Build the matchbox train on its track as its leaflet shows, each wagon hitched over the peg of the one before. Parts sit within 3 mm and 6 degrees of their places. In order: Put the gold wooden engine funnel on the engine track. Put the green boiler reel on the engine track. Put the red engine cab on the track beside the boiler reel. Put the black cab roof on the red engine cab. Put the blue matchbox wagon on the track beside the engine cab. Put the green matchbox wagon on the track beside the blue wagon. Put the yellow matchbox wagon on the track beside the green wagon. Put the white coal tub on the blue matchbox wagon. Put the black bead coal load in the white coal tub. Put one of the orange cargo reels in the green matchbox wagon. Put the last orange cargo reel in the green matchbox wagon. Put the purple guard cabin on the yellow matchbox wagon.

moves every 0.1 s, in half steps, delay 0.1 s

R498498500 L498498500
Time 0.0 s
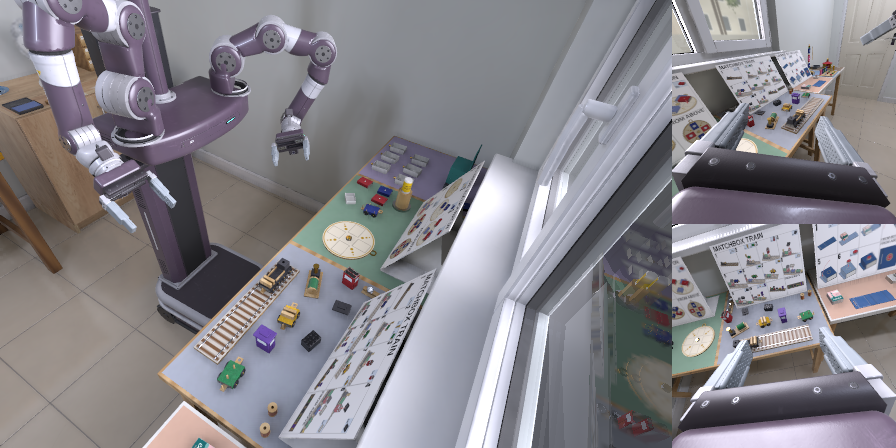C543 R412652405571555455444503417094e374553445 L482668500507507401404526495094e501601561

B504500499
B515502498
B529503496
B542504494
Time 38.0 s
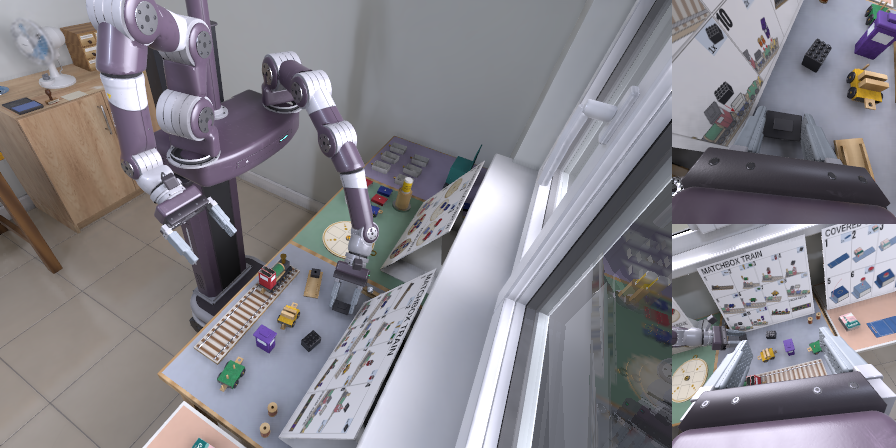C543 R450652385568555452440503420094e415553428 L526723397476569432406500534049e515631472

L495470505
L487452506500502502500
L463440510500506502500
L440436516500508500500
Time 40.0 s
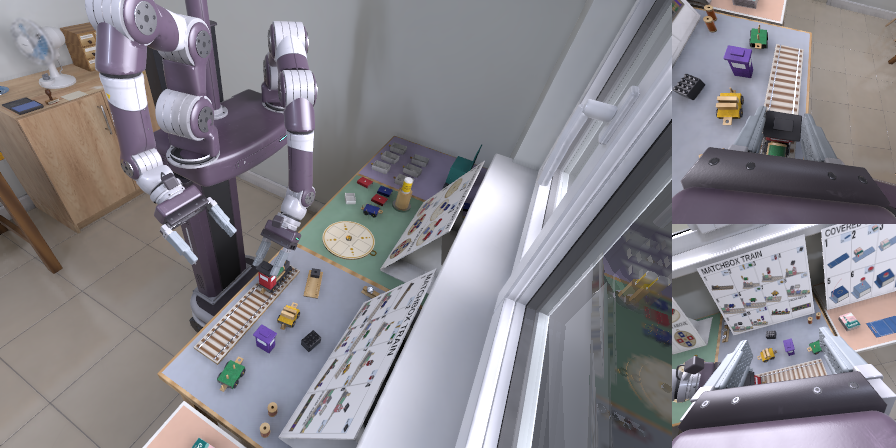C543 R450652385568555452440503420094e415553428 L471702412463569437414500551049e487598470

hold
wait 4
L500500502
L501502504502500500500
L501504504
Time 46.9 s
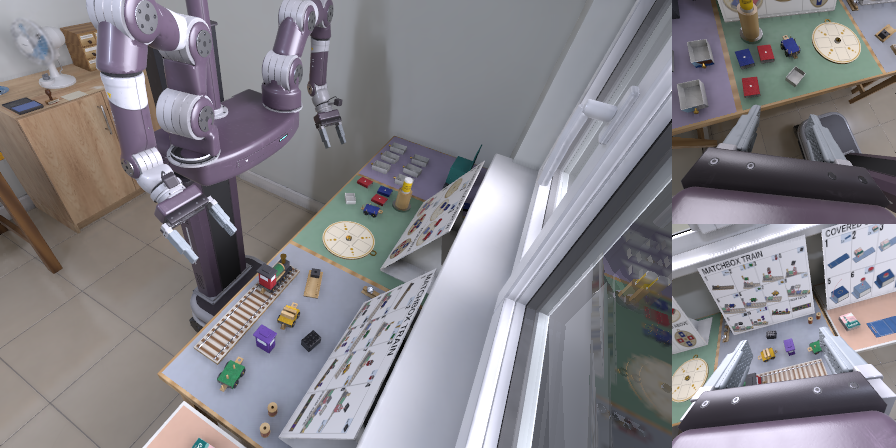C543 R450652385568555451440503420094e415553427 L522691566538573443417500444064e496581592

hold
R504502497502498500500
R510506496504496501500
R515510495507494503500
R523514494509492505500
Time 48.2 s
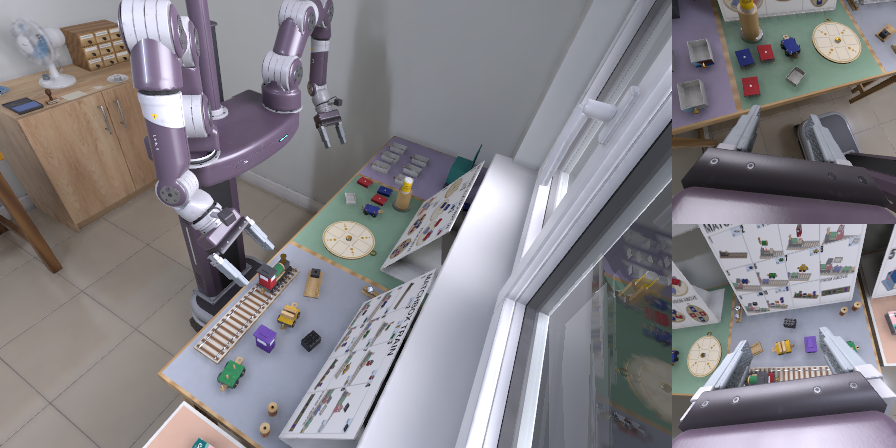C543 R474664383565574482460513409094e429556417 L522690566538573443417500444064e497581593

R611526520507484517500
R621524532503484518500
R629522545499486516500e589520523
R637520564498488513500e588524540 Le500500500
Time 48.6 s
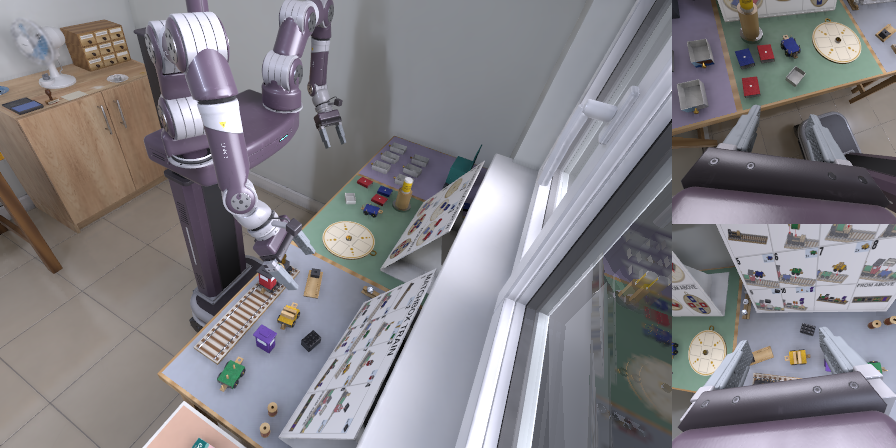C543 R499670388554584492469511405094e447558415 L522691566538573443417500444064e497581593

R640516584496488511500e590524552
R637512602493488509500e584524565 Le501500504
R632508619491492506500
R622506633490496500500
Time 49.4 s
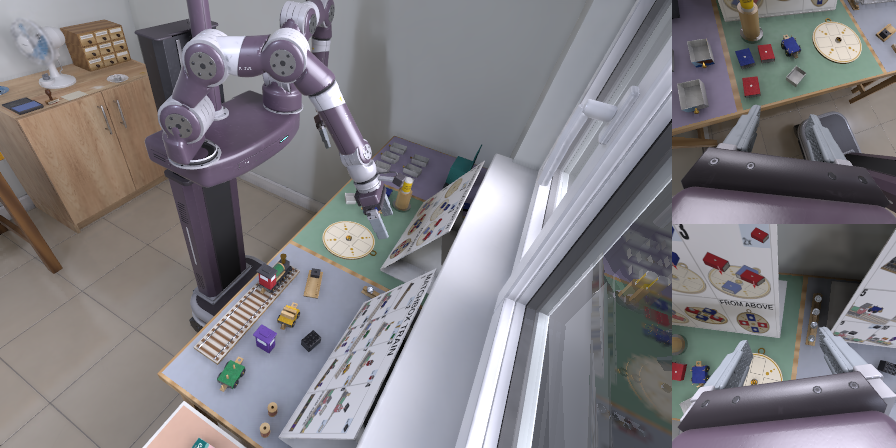C543 R554675438547587483474495404094e482571447 L522691566538573443417500444064e497581593

R546488663493508483500e508534606 Le501502504
R527486660495506483500
R512484652497506482500
R500486640501506482500
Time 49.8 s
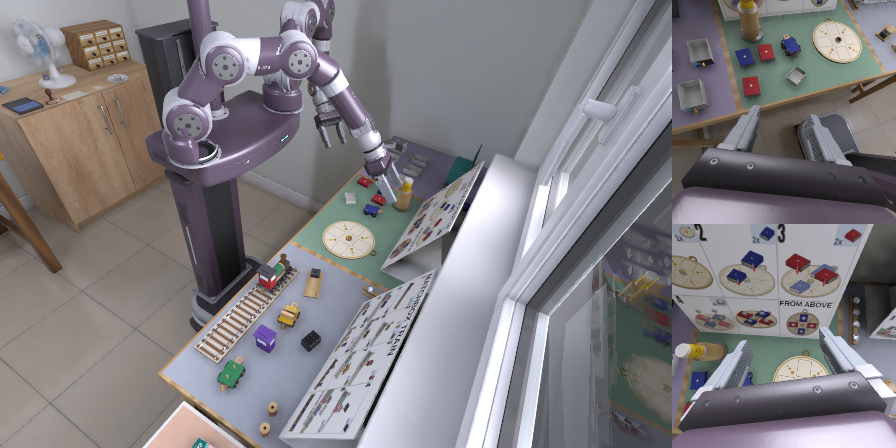C543 R564673473555579474467492406094e485578470 L522691566538573443417500444064e497580594

R491488623501504484500
R486488606502502486500
R484490586504502487500
R483494568505502491500
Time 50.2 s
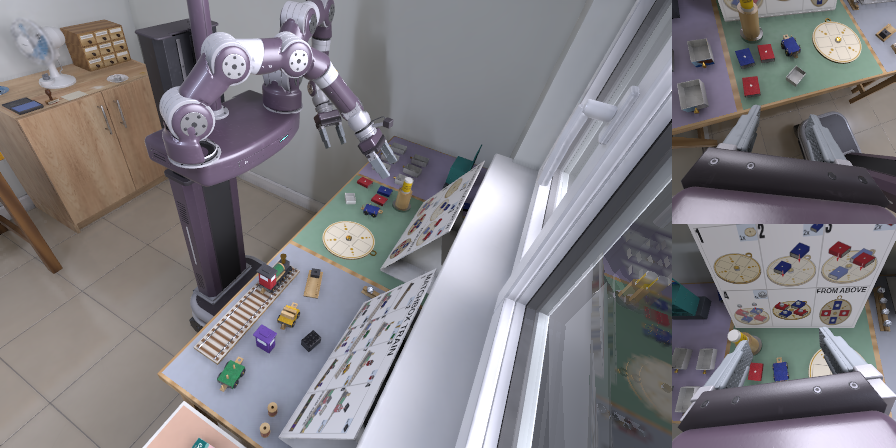C543 R562670499563572472463496407094e481583487 L522691566538573443417500444064e497580594

R486494547503500493500
R492496524
R497498509
hold
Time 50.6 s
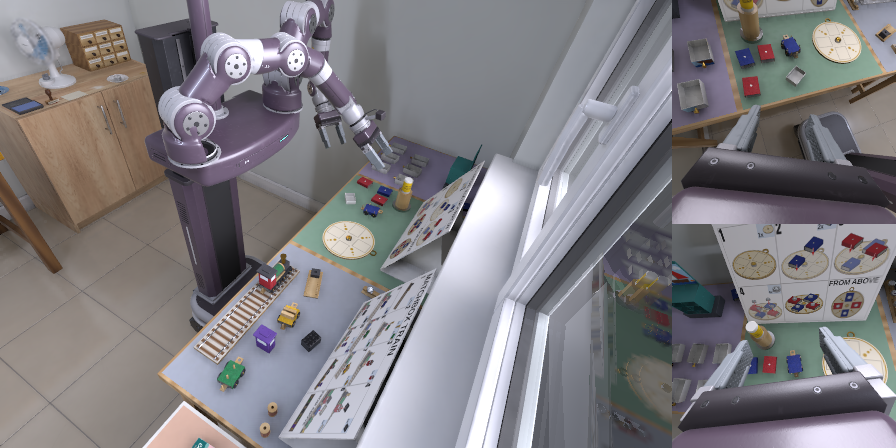C543 R560670509566570472463499407094e478585493 L522691566538573443417500444064e497580594

hold
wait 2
R497498496
R497496496
hold
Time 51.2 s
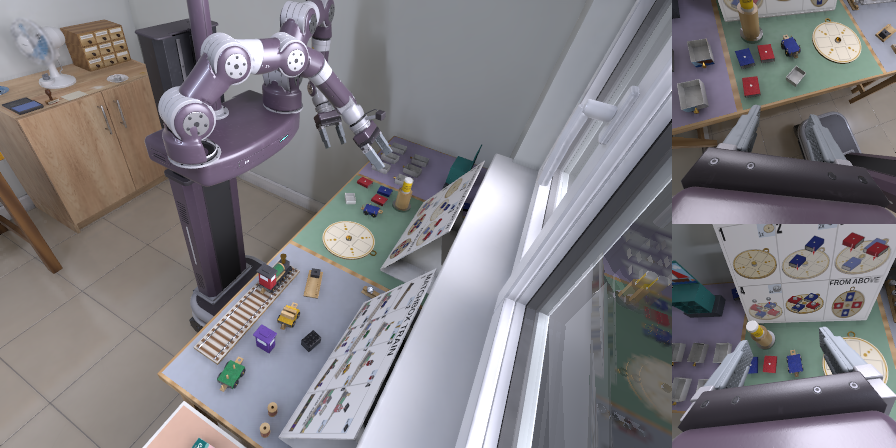C543 R560670509566570473463499407094e478585493 L522691566538573443417500444064e497580594

hold
hold
R498502498e500500502 L500502498e499504494
R498514498e503512506 L500512498e501516496
R497530496e503532504 L498528498e500532498
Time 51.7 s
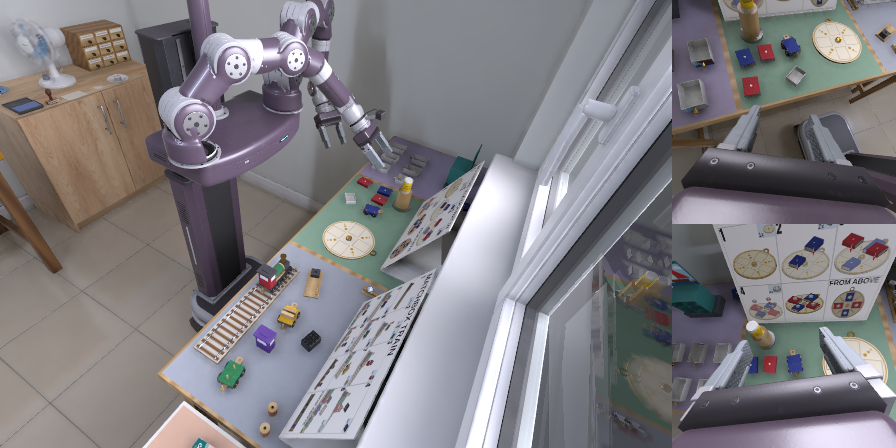C543 R560670509566570473463499407094e478585493 L522691566538573443417500444064e497581593

R500542498e500546502 L498542498e500546500
R500550498e500554502 L500550498e502552502
R500554498e503556504 L500554498e503556504
R498550498e503552504 L500550498e502552502
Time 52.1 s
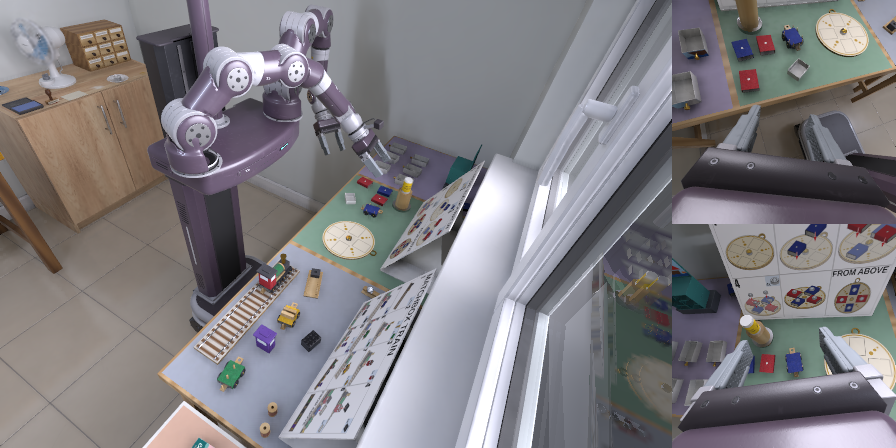C543 R560679508566570473463499407094e478594493 L522700566538573443417500444064e497590593

R498542498e500546502 L498542498e500544500
R498530498e498538500 L498530498e499534496
R498516498e498524500 L500516498e499518496
Re500510502 L500504498
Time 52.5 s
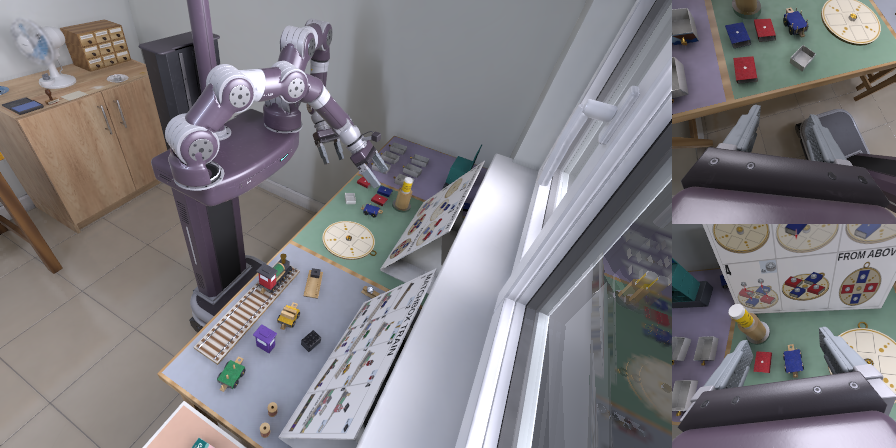C543 R560689509566570473463499407094e478604493 L522710566538573443417500444064e497600593

R500498498
hold
hold
hold
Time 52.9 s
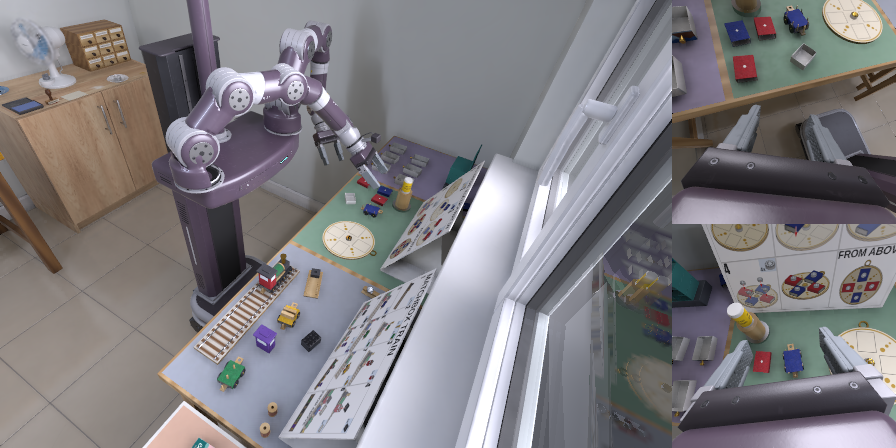C543 R560689508566570473463499407094e478605493 L522711566538573443417500444064e497600593

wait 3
R500516498
R499538496500500498484
R499568496
R500592498500500500491
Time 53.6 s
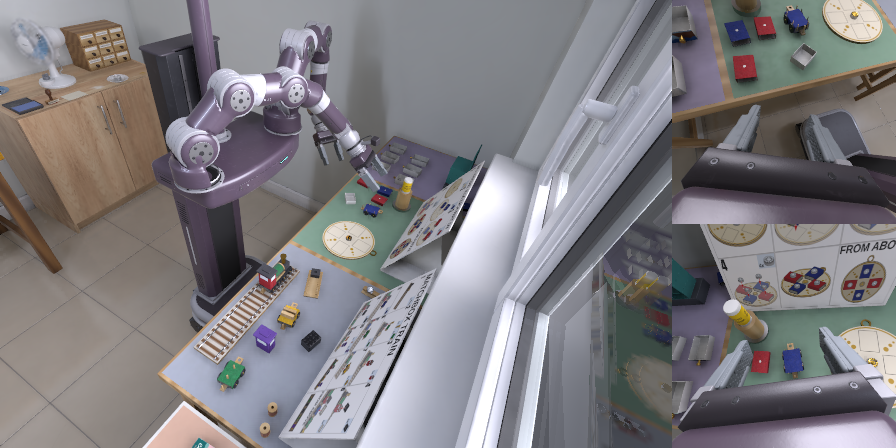C543 R560694508566570473463499407082e479608493 L522711566538573443417500444064e497600593

R497592496
R497578496500500498500
R498548498
R498522498
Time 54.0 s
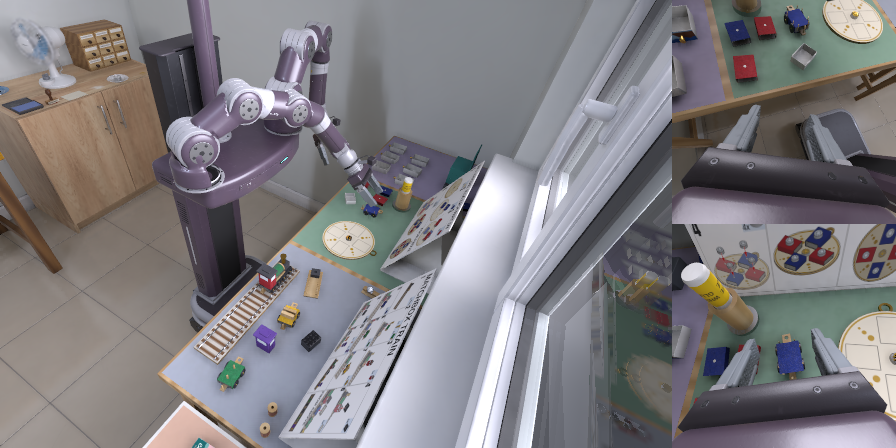C543 R560713508566569472462498407073e482624495 L522711566538573443417500444064e497600593

R498506498
R498502498
hold
hold
hold
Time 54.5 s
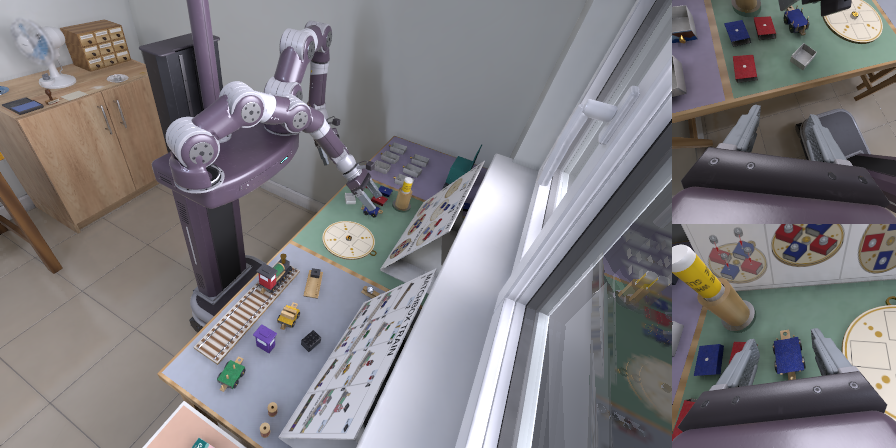C543 R560716508567569472462499407073e482627496 L522711566538573443417500444064e497600593

R498514498502500500493
R497530496502498500489
R497530496
R498526498
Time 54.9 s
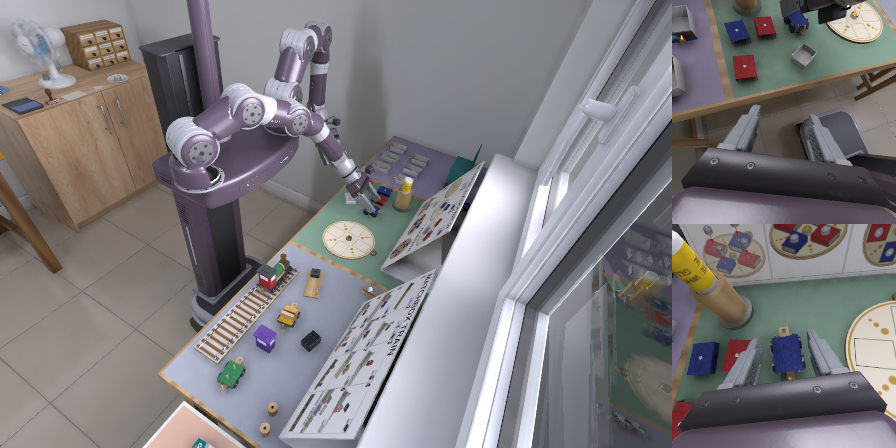C543 R559720508567569473463499407062e482629495 L522711566538573443417500444064e497600593

R498524498
R498522498
R498512498
R500502500500500500497
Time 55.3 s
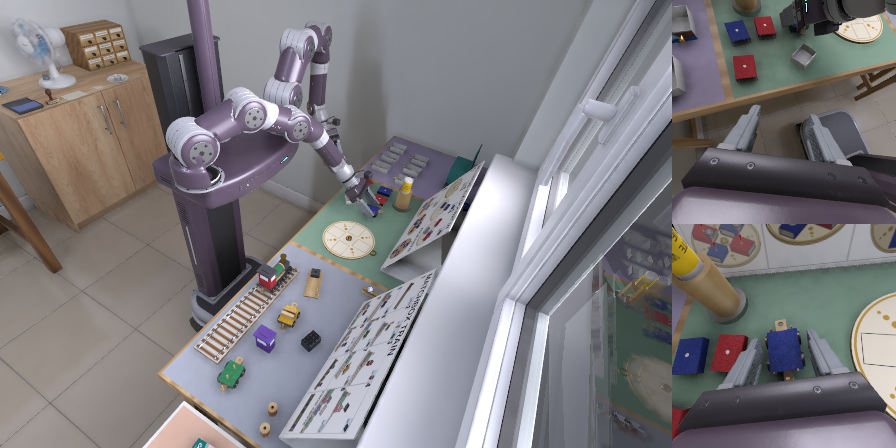C543 R559725508567569473463499407062e482635495 L522711566538573443417500444064e497600593

hold
R498498498500500500483
hold
hold
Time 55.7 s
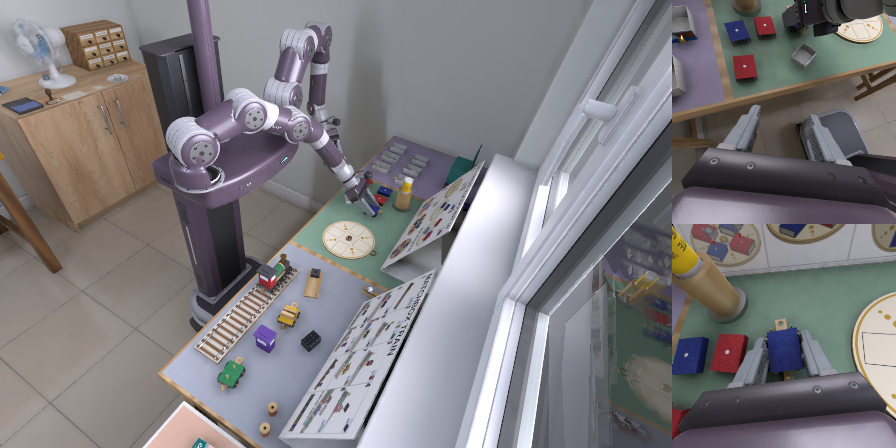C543 R559725508567569473463499407046e482635496 L522711566538573443417500444064e497600593

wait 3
R500494498
R500486498502498500500
R498472500503492504500
R496458501503486508500
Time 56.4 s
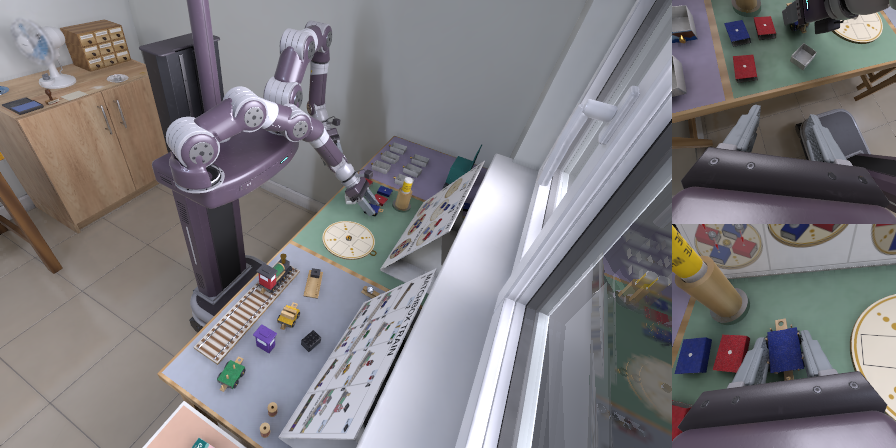C543 R559723508567570475465500406046e482634495 L522711566538573443417500444064e497600593

R494458501502478512500
R492464501503470516500
R492468499503466516500
R489468498502466514500
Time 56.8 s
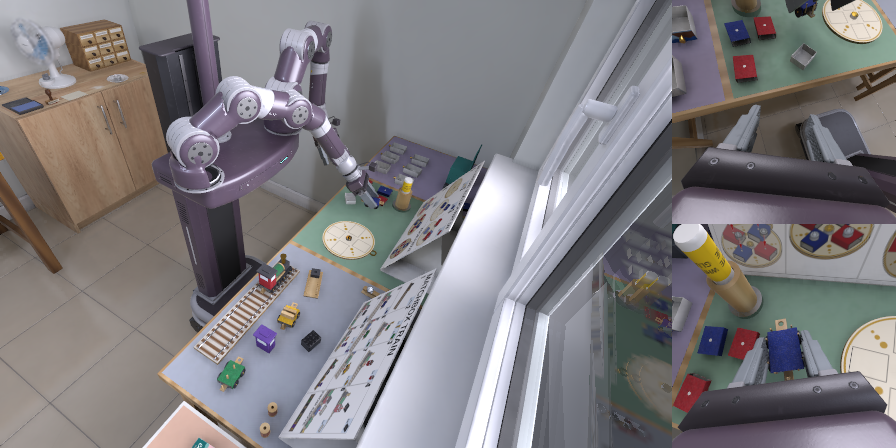C543 R558715509564576489483500401046e482621491 L522711566538573443417500444064e497601593

R487468496502466512500
R485468494500464512500
R483468495500464510500
R481470493499464508500
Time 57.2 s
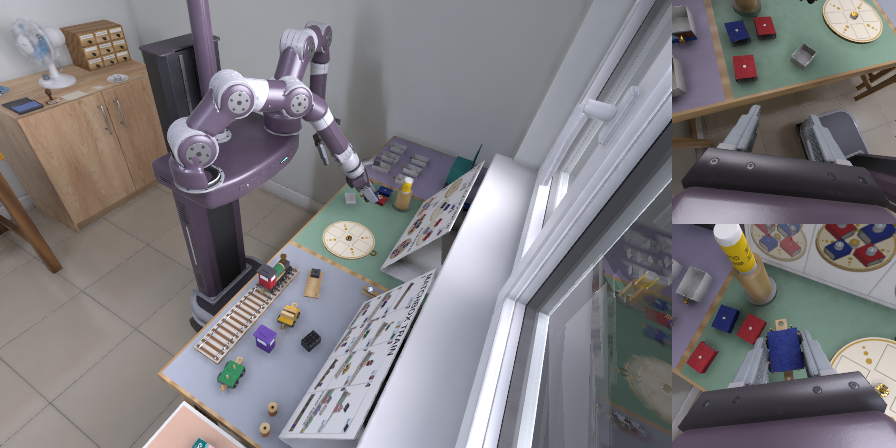C543 R555708508557582506510500400046e483609485 L522711566538573443417500444064e497601593

R480470491499462506500
R480470489499462504500
R476472490500462502500
R474472490500464500500
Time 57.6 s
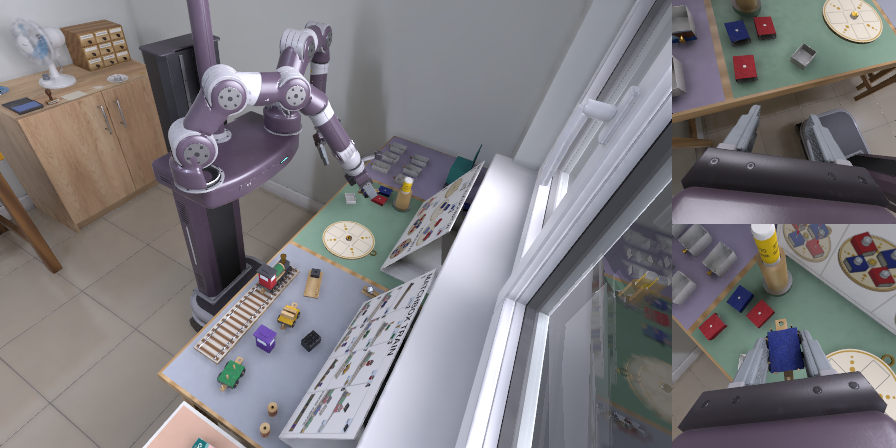C543 R551702507551584521537500407046e481601478 L522711566538573443417500444064e497601593

R474474488500464498500
R473476486502462498500
R473478486504462497500
R471478487505464495500
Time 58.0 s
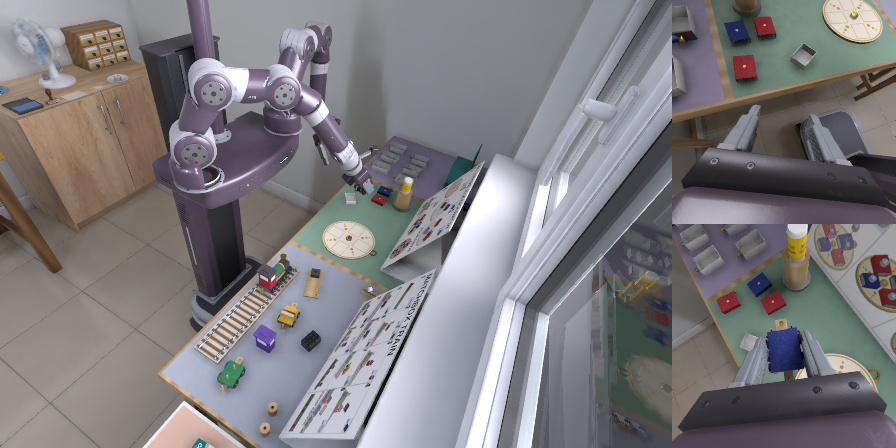C543 R546696505544583535562500421046e476598471 L522711566538573443417500444064e497601593

R471478487507464495500
R471480487509464494500
R469484485509464494500
R469484485511464494500
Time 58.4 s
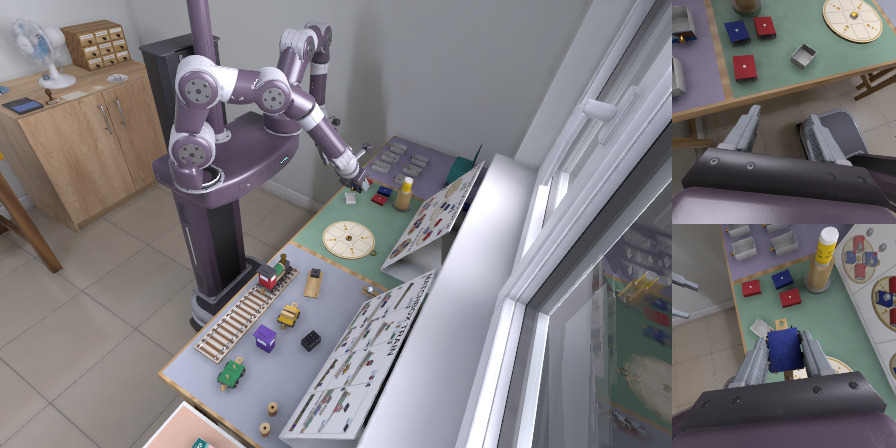C543 R539692502537578550580500441046e471597463 L522711566538573443417500444064e497601593

R467488483513464494500
R467494483513466494500
R473502484511476496500
R480512487508486499500
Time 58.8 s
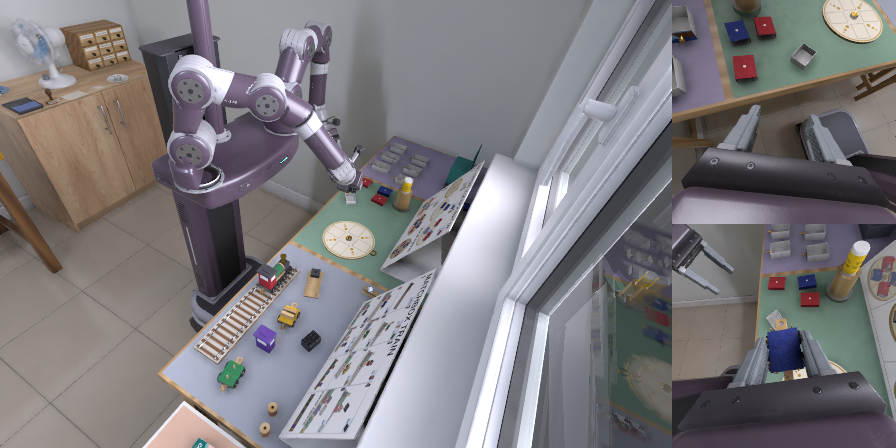C543 R532690499526572565593501462046e470599457 L522711566538573443417500444064e497601593

R487510494
hold
hold
hold
B500498499
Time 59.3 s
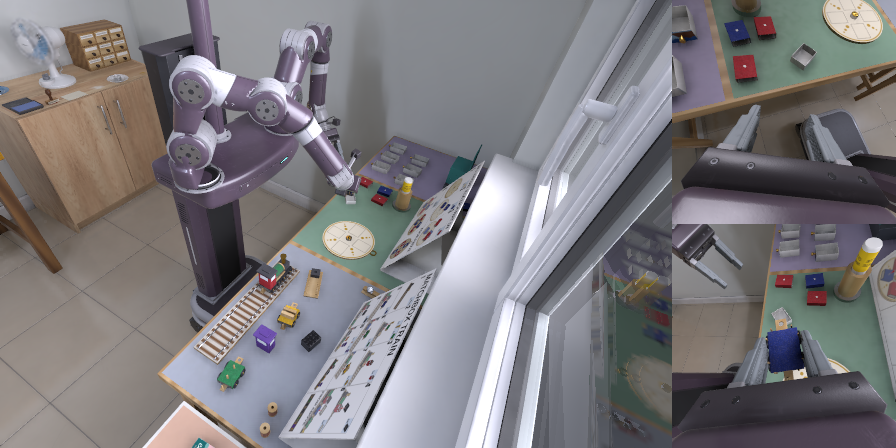C543 R530692498523570567594501466046e470601455 L522711566538573443417500444064e497601593

B500491497
B499481495
B498471492
R495496493502500498500 B497462489
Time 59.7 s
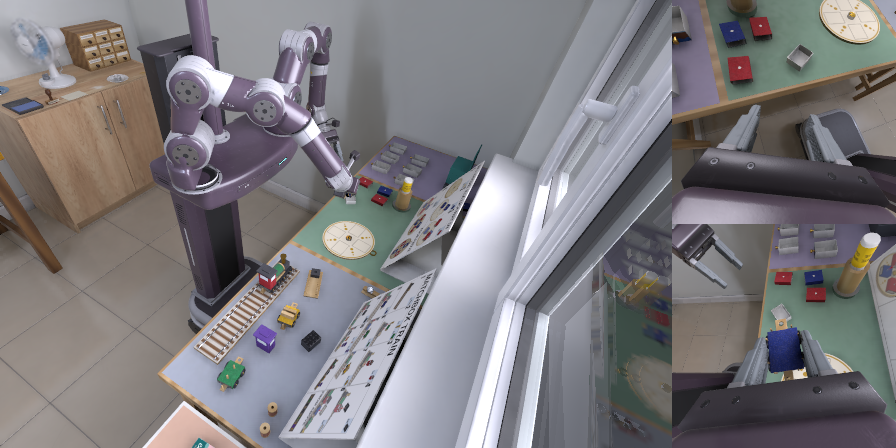C543 R528692495524570567594501465046e468600451 L521711563538573443417500445064e495600589

B497455486
B497448484
R500500500 B496442483
B496438482
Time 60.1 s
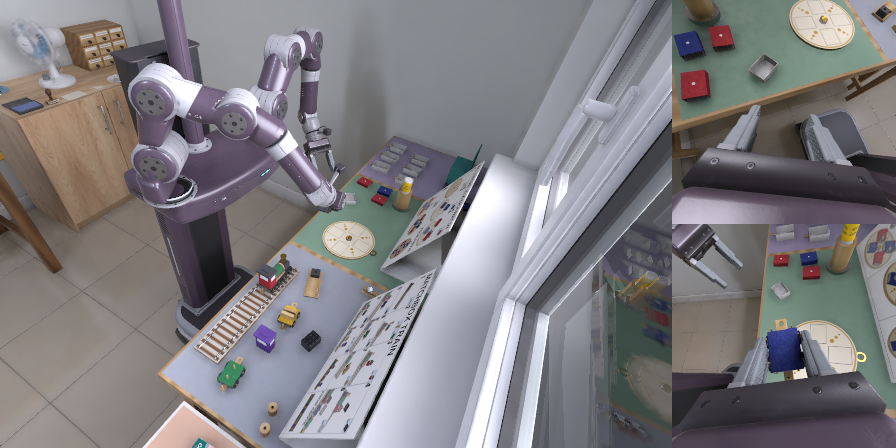C543 R516692474527570566592501462046e454601434 L511711542535573441414500448064e487600570

B495435480
B495433480
B495434480
B496435480
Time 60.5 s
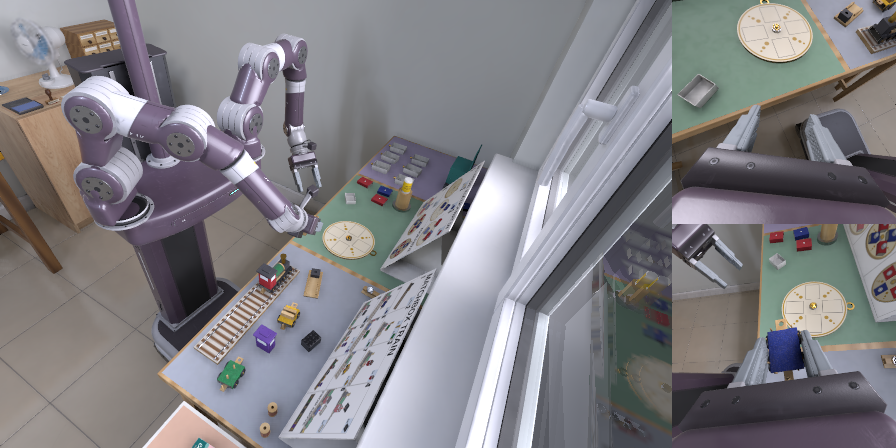C543 R498692446531570565590501456046e433601410 L496711515532573439411500454064e474600544

B496439481
B496444483
B497450485
B497458488
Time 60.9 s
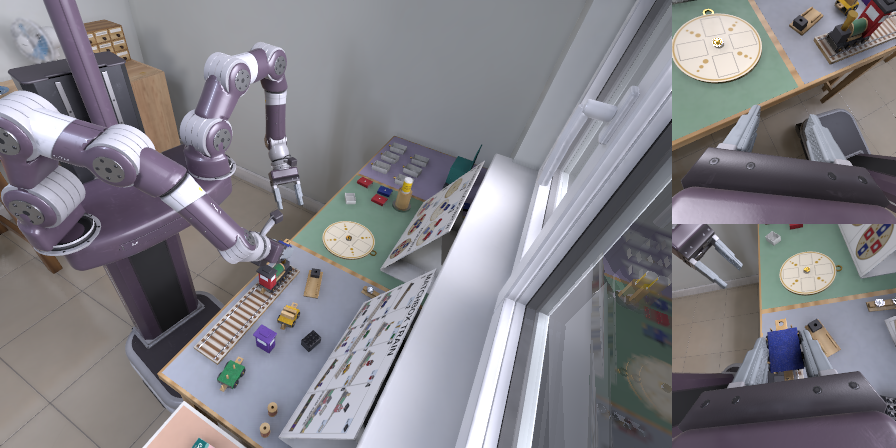C543 R478692420535570563587501451046e412601388 L481711488528573438409500459064e461601519

B498466490
B498474492
B499484495
hold
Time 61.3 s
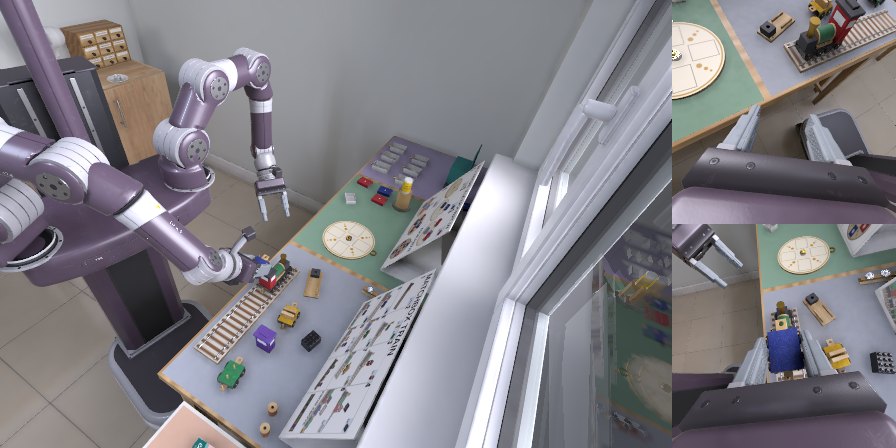C543 R466692406537570562585501448046e399601376 L471710474526573437408500462064e452601505

hold
hold
hold
hold
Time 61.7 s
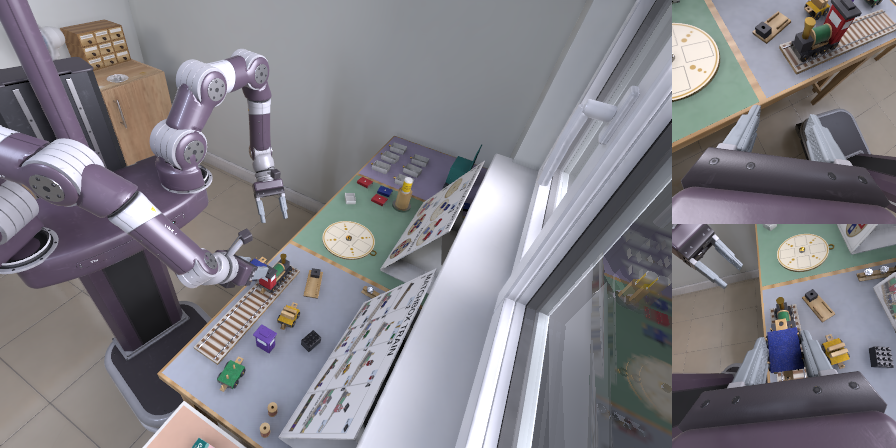C543 R465692405537570561585501448046e398601375 L471711473526573437407500462064e451601504

hold
hold
hold
hold
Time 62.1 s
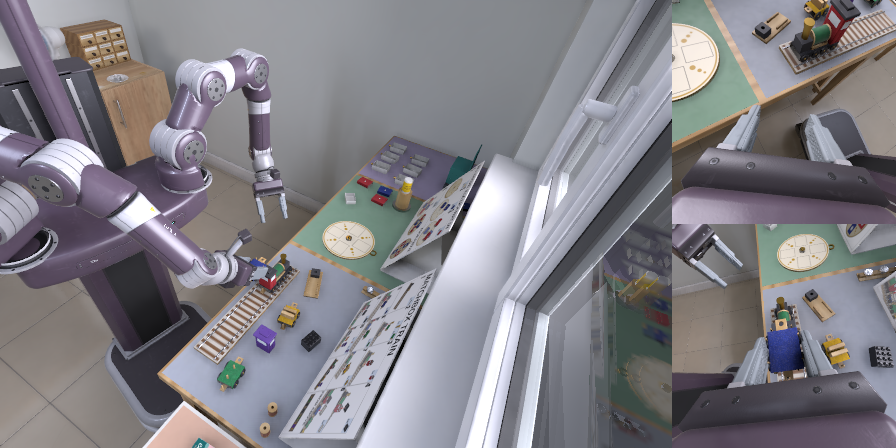C543 R465692405537570561585501448046e398601375 L471711473526573437407500462064e451601504

hold
hold
R502496486498498500500
R502500475494496503500
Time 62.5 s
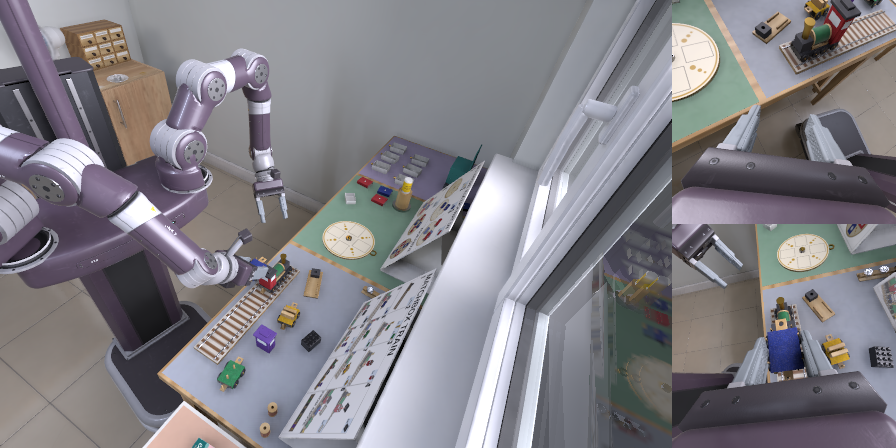C543 R465692404537570561585501448046e398601375 L471711473526573437407500462064e451601504

R491526473491492506500
R480556477489490506500
R483574485500494500500
R491578493511500494500
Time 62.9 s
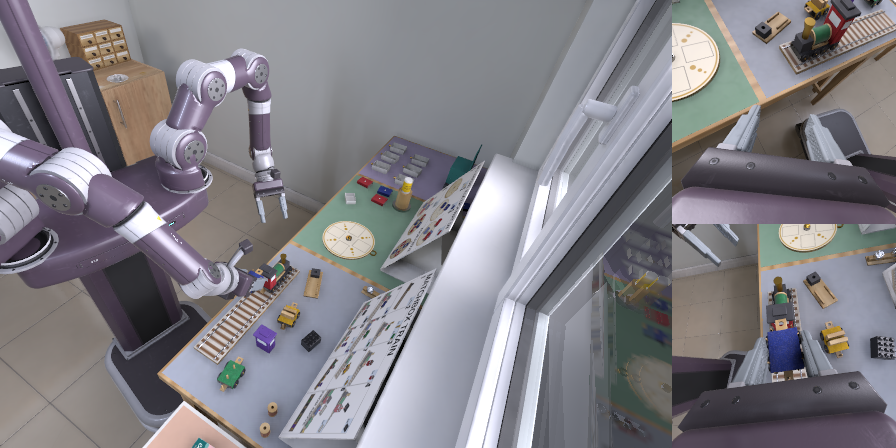C543 R463700399530574560589501454046e401603372 L471711473526573437407500462064e451601504

R496572501511506492500
R499564506507510495500
R503548516502510498500
R506534521498506500500
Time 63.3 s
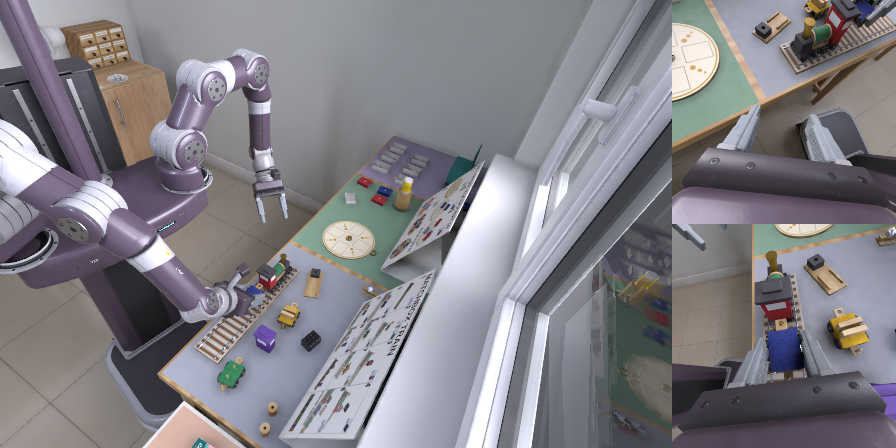C543 R463716400535569563587502450046e404618370 L471711473526573437407500462064e451601504

R503518520
R502506512498502498500
hold
hold
